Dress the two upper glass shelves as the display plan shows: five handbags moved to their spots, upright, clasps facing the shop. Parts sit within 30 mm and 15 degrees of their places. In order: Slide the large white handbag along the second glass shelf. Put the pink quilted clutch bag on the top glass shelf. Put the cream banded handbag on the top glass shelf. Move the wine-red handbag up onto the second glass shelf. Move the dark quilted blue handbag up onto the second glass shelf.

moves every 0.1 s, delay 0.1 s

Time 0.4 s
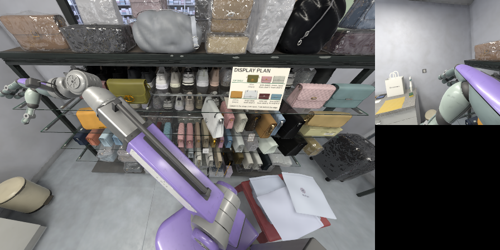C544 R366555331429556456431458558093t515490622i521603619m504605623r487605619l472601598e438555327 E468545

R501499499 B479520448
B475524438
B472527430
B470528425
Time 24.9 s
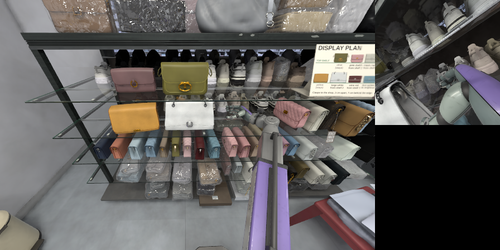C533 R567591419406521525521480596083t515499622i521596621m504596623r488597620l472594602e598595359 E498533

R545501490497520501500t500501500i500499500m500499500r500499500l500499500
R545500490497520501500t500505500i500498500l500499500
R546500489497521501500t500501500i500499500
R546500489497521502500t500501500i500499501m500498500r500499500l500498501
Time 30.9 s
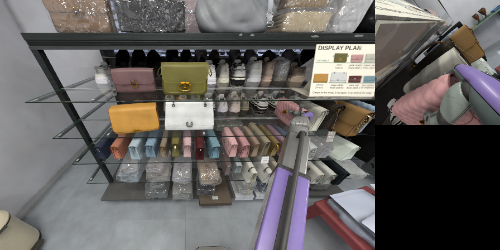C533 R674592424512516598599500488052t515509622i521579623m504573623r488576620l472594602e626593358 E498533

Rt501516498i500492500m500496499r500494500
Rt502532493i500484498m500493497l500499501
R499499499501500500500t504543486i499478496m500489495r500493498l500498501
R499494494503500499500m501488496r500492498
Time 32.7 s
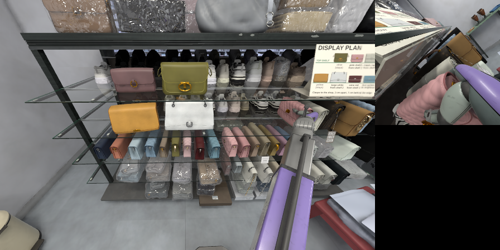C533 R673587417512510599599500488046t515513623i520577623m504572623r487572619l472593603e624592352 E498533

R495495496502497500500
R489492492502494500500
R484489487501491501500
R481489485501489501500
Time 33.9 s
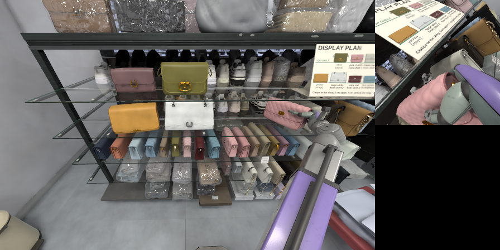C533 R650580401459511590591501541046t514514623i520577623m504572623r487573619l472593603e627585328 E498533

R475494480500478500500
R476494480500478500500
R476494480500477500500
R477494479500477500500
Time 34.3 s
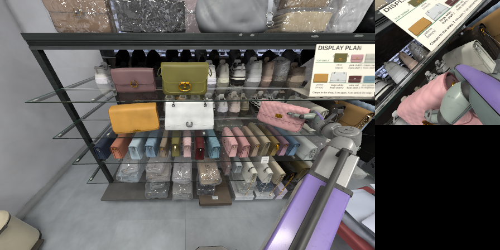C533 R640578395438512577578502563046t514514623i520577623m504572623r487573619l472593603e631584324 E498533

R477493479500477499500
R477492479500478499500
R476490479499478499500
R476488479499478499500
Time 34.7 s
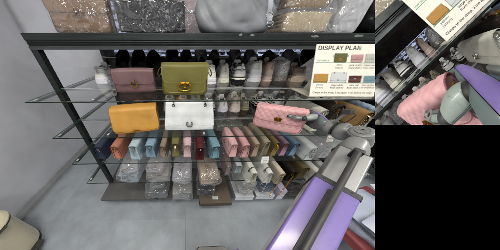C533 R629575385416514553553501585046t514514623i520577623m504572623r487573619l472593603e638581321 E498533

R476484480500478500500
R475478482500478501500
R473467487500480503500
R471455492501481505500
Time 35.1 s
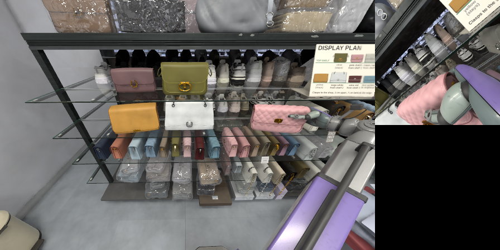C533 R619567377405514528528501596046t514514623i520577623m504572623r487573619l472593603e640573323 E498533

R471448500501484506500
R472444506501487506500
R473445513500491506500
R473446518500492506500
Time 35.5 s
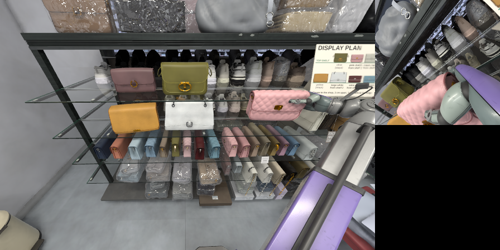C533 R608547379401507511511501599046t514514623i520577623m504572623r487573619l472593603e638558331 E498533

R472451526501494505500l499500500
R472459534501496504500
R472472544501498503500
R473486551501499502500l500501500
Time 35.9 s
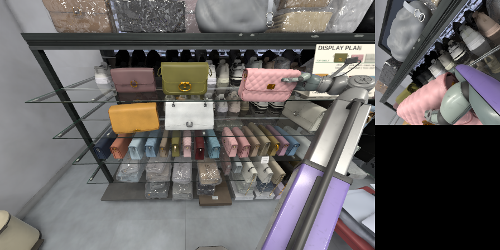C533 R597530391400502504504501600046t514514623i520577623m504572623r487573619l471593603e632546346 E498533

R475500555501500501500
R477508553501501500500
R482512544501502499500t504541484l500499501
R486512534500502499500
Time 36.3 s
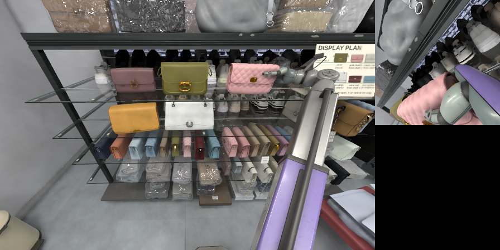C533 R589532412400503503503499600046t514514623i520577623m504572623r487573619l471594603e625547364 E498533

R490510524
R493508517499501499500t502532491i500482497m500490497r501496500l500499500
R497504509t500512498i500494499m500497499r500499500
Rt500499500i500501500m500501500r500501500l500501500
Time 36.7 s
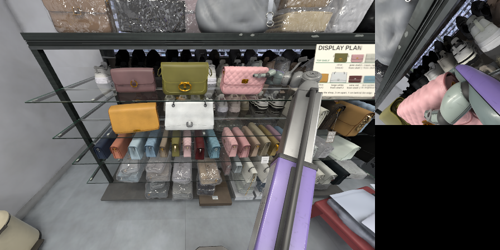C533 R586536420400505504504500600047t514513623i520577623m503572623r488573619l472592603e622549371 E498533

R502499499l500502499
Rm500501500r500501500
Rt500500499i500501500r500501500l500502499
Rt500498499i500503500m500503500r500503500l500503499
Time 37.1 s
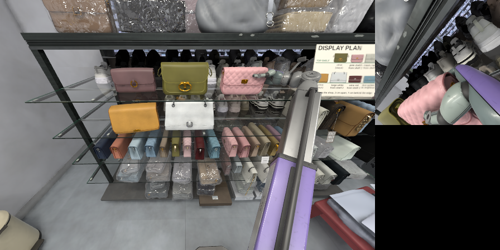C533 R586536420400504505505500600051t515511623i520579623m503574623r487574619l471594602e623549371 E498533

Rt500496499i500507500m500507500r500507500l500505498
Rt500495500i500509500m500510500r500510500l500506497
Rt500495500i500510499m501512500r500512500l500505497
Rt500495500i501509499m501511500r500511500
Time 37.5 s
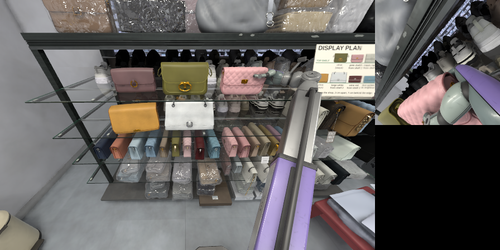C533 R586536420400504505505500600063t515507622i520587623m503582623r487583619l471600599e623549371 E498533

Rt500497500i501505499
R501499499i500501500
R509499499500500499500
R518499500500500498500i500498500
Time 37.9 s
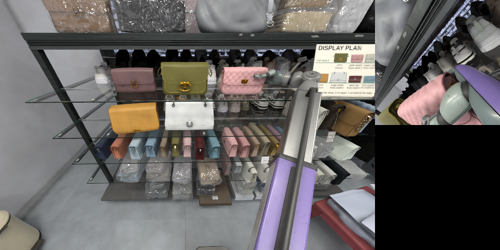C533 R587536420400505505505500600074t514503622i521593622m504591623r487591619l471602598e624548371 E498533

R527498501500500498500t501501500
R530498501500500497500
R532497498500502497500
R532496495500506497500l500499500
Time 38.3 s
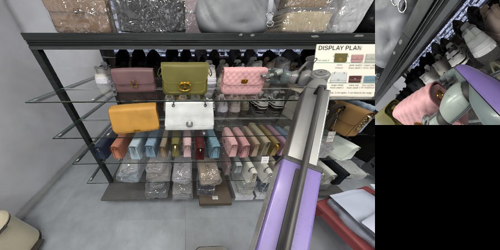C533 R599535420400508505505500600073t515504622i521591622m504591623r487592619l471602598e634546372 E498533

R530495492499512497500l500499501
R529494491499517497500l500498501
R525494494499520497500l500498501
R521494498499521498500r500501500
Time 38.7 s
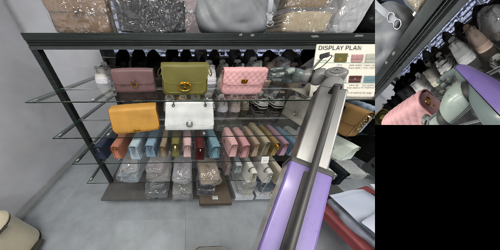C533 R611534418404512525525501597073t515504622i521591622m504591623r487592619l472600599e638543362 E498533

R516494501499521498500t500499500i500501500m500501500l500499501
R515494502499521499500i500500501l500499501
R514494502499521499500t500498500i500501500m500502500r500501500
R513494503499521499500t500499500i500500501m499500500l500499501
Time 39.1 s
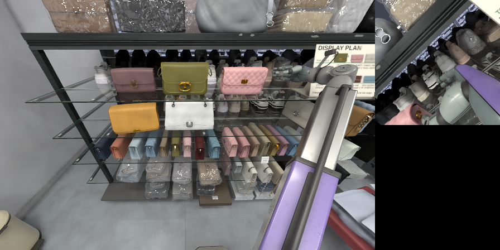C533 R617532420415515550551502586074t515503622i521592622m504592623r487593619l472598600e632541354 E498533

R512494503500522499500t500498500i500501500m500501500r500502500
R513495503500522499500i500502500m500501500
R513494501500522499500
R513494501499522499500i500501500m500501500l500499500
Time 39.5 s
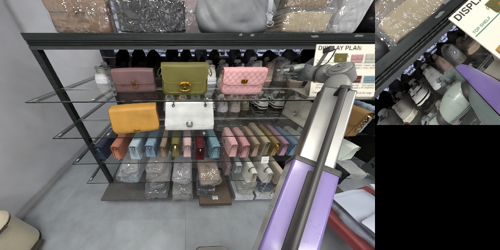C533 R623530421430516569571501571077t515501622i521593622m504593623r487594619l472598601e626540351 E498533

R513494501499522499500l500499501
R513493500500522500500l500498501
R513493500500521500500
R514494499500522500500l500498501
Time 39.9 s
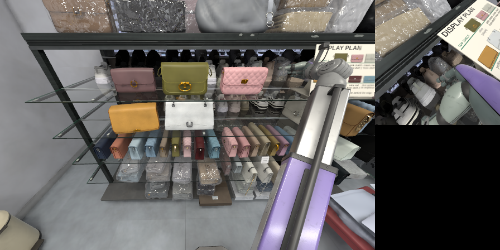C533 R630528422455517588589501545078t515501622i521594622m504594623r487594619l472596602e616537349 E498533

R516495499500522499500
R517494498501522499500
R521495498501520499500
R525496499500517500500
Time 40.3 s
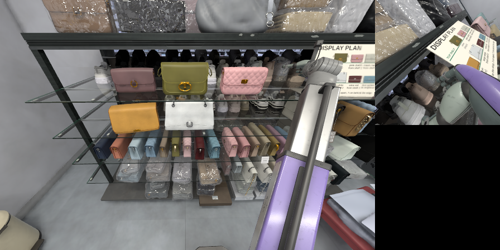C533 R637526422479518596598500522078t515501622i521594622m504594623r487594619l472594602e610536350 E498533

R528498500500512500500
R529498501500507500500
R525499500
R521499500
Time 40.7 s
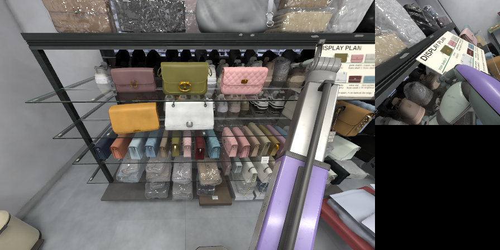C533 R650526422493518598600500508078t515501622i521594622m504593623r487594619l472594602e614535353 E498533

R512500500
hold
Rm500501500
hold
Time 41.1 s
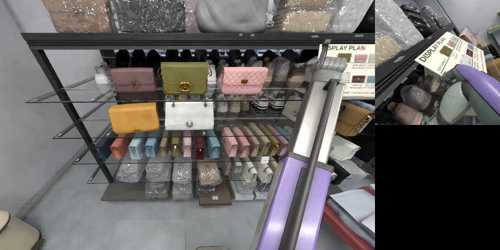C533 R653526422493518598600500507078t515501622i521594622m504593623r487594619l472594602e617535353 E498533

hold
Rm500502500
R499499498t500499500i500501500m500503500r500502500l500501500
R493499494t500497500i500502499m500505499r500503500l500501499
R486500488
R488508476500501501500m500501500
R496518464500502501500
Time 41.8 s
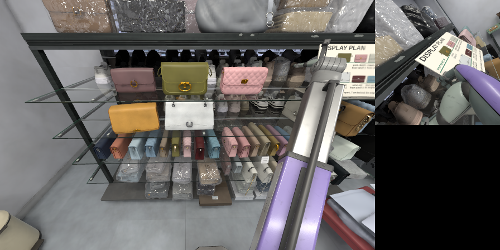C533 R649526419493518598600500507083t515499622i521596621m504598622r487597620l472595602e613536349 E498533

R509526458501504500500
R519531458501505500500m500499500
R527534461501505500500
R530535464501505499500
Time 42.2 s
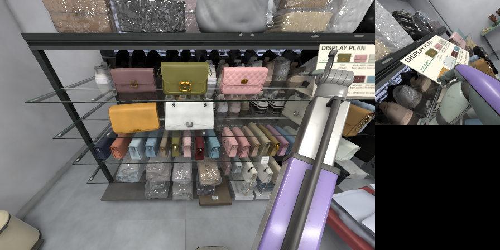C533 R654537403498517599600501502083t515498622i521596621m504597623r487597619l472595602e614548335 E498533

R532535466501505499500
R533537468501505500500
R534540473500504500500
R534542480501504500500
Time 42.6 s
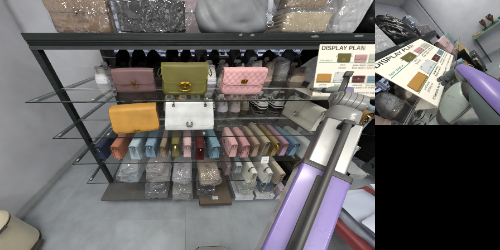C533 R666551390504515599600500496083t515498622i521596621m504597623r487597619l472596602e622562326 E498533

R535544490501504500500
R535546499501504500500
R534546506501504500500
R534547510502504500500
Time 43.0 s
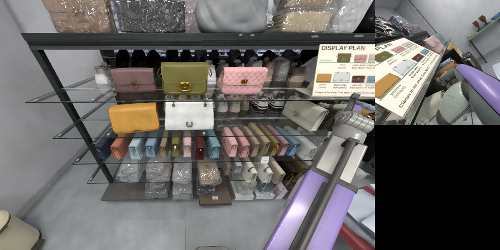C533 R680569387509513599600500491083t515498622i521596621m504597623r487597619l472596602e631578325 E498533

R532544511502504500500
R529540511
R522531508501503500500
R516522506
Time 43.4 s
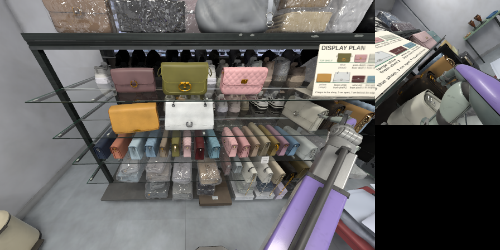C533 R692585391513511599599500487083t515498622i521596621m504597623r487597619l472596602e640592330 E498533

R508511503
hold
hold
hold
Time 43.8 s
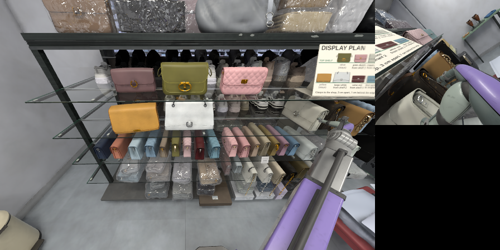C533 R696590392514510598599500486083t515498622i521596621m504597623r487597619l472596602e642594331 E498533

R501499508
R502500517500499500500
R501500525500498500500
R500499528
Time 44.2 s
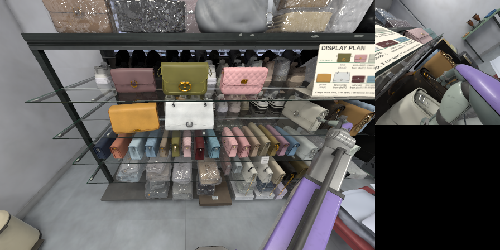C533 R696590397513510599599500487083t515498622i521596621m504597623r487597619l472596602e643594336 E498533

R498498531
R496499533
R495499533
R494499532
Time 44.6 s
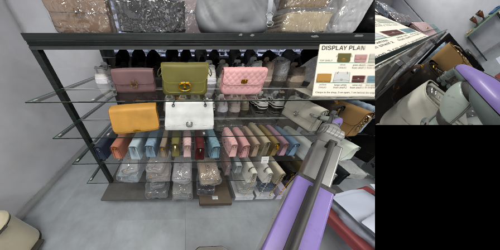C533 R696590409512511599599500487083t515498622i521596621m504597623r487597620l472596602e644594347 E498533

R495499528
R496499524
R498499515i500499500
hold
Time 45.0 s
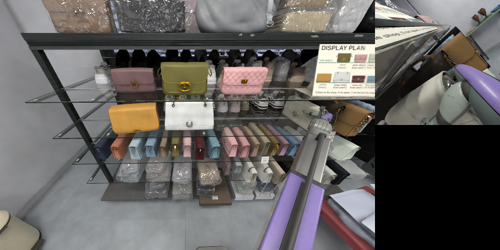C533 R694590419513511599599500487083t515498622i521596621m504597623r487597620l472596602e643594356 E498533

Rt500501500
Rt500499500i500502500m500498500r500499500
Rt500499500i500499500m500495500r500495500
Ri500495501m500495500
Ri500503499m500495500r500495500
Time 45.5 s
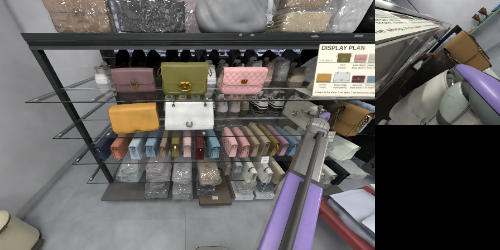C533 R694590420512511599599500488082t515498622i521595621m504593623r487594620l472596602e643594356 E498533

Rm500495500r500495500
Rm500495500r500495500
Rm500495500r500495500
Ri500505499m500495500r500495500
